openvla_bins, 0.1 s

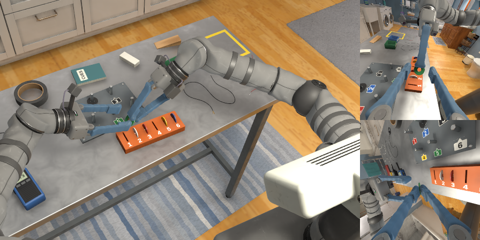R -131 -13 1116, -70 67 24, 53 26 81, 2. L -168 -7 1090, 77 -6 63, 49 69 -53, 52. Camera 1005, 10 -62 -78

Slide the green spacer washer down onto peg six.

128 128 128 128 128 128 0 131 130 133 128 129 127 107
